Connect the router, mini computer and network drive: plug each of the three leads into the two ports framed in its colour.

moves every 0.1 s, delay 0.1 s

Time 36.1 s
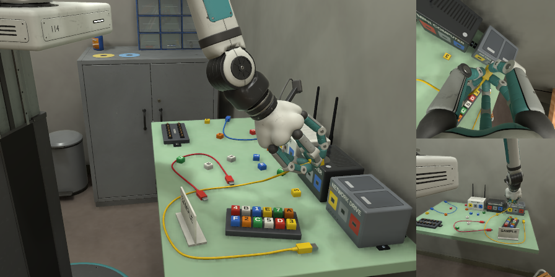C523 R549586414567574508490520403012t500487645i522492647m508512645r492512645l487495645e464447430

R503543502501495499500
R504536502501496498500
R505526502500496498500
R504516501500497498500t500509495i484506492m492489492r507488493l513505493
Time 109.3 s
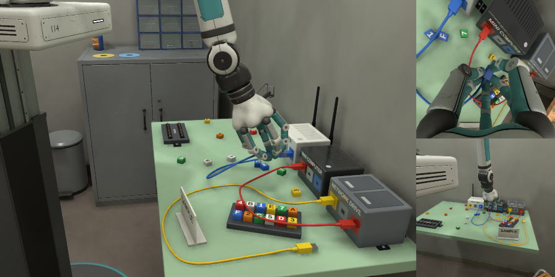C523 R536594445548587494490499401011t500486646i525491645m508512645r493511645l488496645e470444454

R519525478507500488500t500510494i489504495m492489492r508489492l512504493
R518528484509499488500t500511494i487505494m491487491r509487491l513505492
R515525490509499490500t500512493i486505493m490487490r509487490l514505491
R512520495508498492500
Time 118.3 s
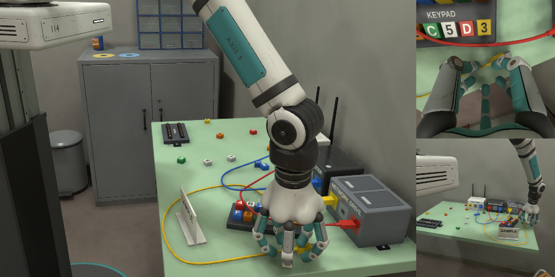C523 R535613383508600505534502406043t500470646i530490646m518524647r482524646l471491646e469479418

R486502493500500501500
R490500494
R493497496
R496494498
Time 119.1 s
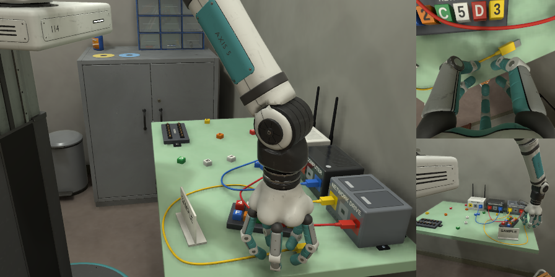C523 R530612380507600505532503405043t500470646i528491647m518524647r482524646l471491646e466475415

R502493503501513499500
R503494505501516499500
R505496506501517499500
R506496507500517499500
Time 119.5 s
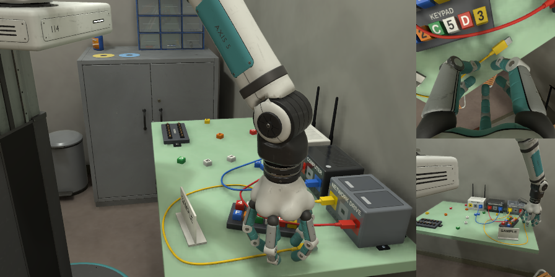C523 R531610381509599505512503401043t500470646i528491647m518524647r482524646l471491646e466473416

R505496506500515499500
R503497505500510499500
R502498503500506499500
R501499501500503499500
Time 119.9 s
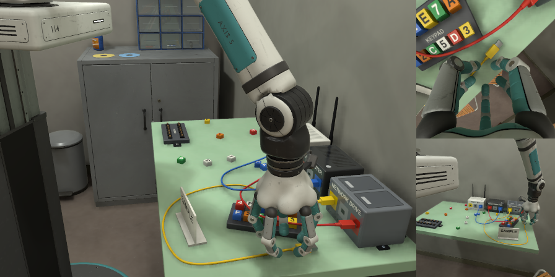C523 R533609384511599503493503400043t500470646i528491647m518524647r482524646l471491646e467471418

hold
hold
hold
R498500501500503501500
R498501501500506502500
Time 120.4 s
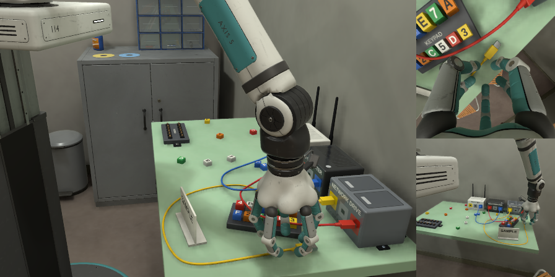C523 R534609384512599502491504400043t500470646i528491647m518524647r482524646l471491646e467471418

R499502501500510504500
R499503502499514505500
R499504502499515505500
R499504501499515505500
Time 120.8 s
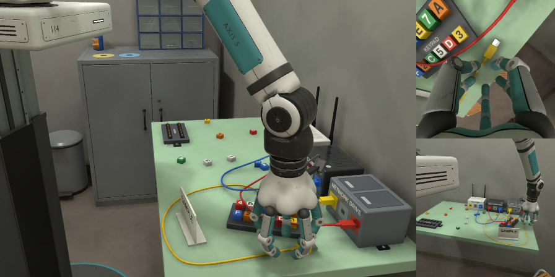C523 R533610384507600501477502403043t500470646i528491647m518524647r482524646l471491646e468473419

R498503501499512504500
R499502501499507503500
R499504501500503502500
R499506500500501500500
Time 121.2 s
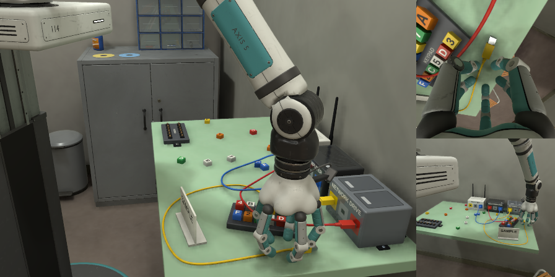C523 R533612384500600499460499408043t500470646i528491647m518524647r482524646l471491646e470477421

R499507500
R499507499
R498505496
R497502493
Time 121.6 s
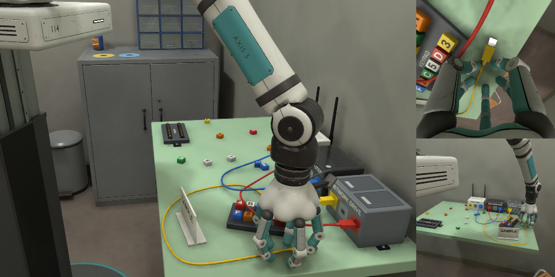C523 R533615384500600499459499409043t500470646i528491647m518524647r482524646l471491646e470480420

R496500491
R496499490
R496499489
R496499489
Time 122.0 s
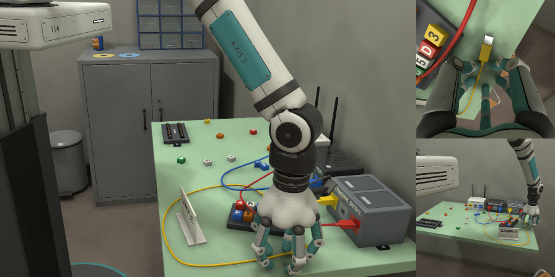C523 R532616381500600499459499409043t500470646i528490647m518524647r482524646l471491646e469481418

R496499491
R497499494
R498495497
R498492500
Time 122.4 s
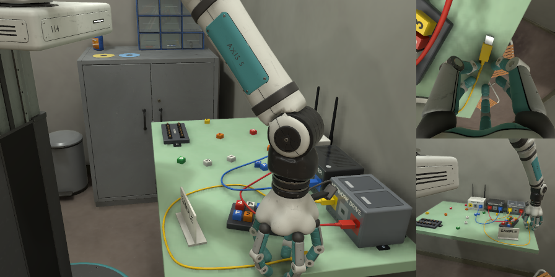C523 R531616377500600499459499409043t500470646i528490647m518524647r482524646l471491646e468482417

R499492501
R500494501500498499500
R502493501500495498500
R503492502500494497500
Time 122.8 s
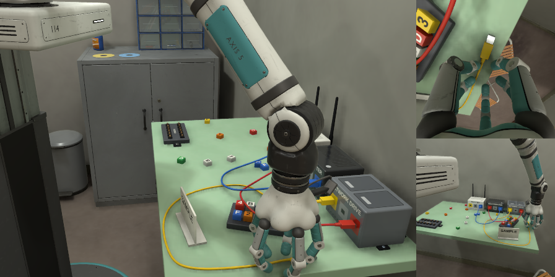C523 R531613377501600499460499408043t500470646i528490647m518524647r482524646l471491646e468480417

R505492504501493497500
R508493505501491496500
R510494507501491496500
R511495508500491496500
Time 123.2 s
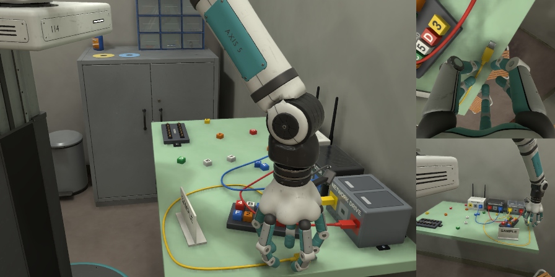C523 R533610378506600500471502404043t500470646i528490647m518524647r482524646l471491646e468477417

R510496507500492497500
R508497506501493497500
R506497505501495497500
R504498503500497498500
